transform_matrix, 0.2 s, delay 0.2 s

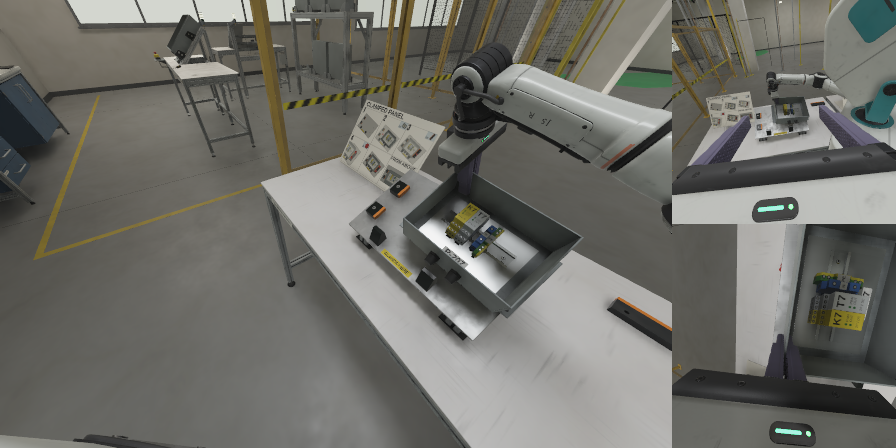R 644 -229 247, 26 -34 -91, -61 67 -42, 3. L 206 223 583, 58 -76 -29, -79 -62 3, 128. Base. Camera 152 12 546, 72 11 -68, 15 -99 0
right matrix: -0.751 -0.608 0.257 0.644 -0.659 0.673 -0.335 -0.229 0.031 -0.421 -0.906 0.247; gripper: 0.003
left matrix: 0.205 -0.785 0.584 0.206 -0.210 -0.618 -0.757 0.223 0.956 0.033 -0.291 0.583; gripper: 0.128
base: 0.000 0.000 0.000

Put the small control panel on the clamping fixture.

right matrix: -0.727 -0.615 0.306 0.648 -0.686 0.665 -0.294 -0.227 -0.023 -0.424 -0.905 0.243; gripper: 0.000
left matrix: 0.204 -0.785 0.584 0.206 -0.210 -0.618 -0.758 0.223 0.956 0.032 -0.291 0.583
